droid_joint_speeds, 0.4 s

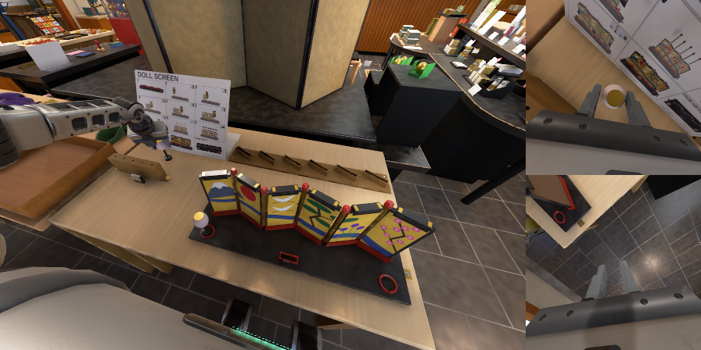R joints 127 79 -117 100 -82 98 -45, 390 -430 262, 0 0 -100, 91 -42 0, 24. L joints 79 65 -100 63 -99 50 35, 534 558 72, 35 21 -91, 51 -86 0, 44. Torso joints 396. Base. Head 16 48. Camera 116 22 507, 64 18 -74, 28 -96 0

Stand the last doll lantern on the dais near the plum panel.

[0.00, 0.00, 0.00, 0.00, 0.00, 0.00, 0.00, 0.77, 0.06, 0.04, 0.02, 0.06, -0.01, 0.07, -0.02, 0.70, 0.000, 0.000, 0.000, 0.000, 0.00, 0.00]
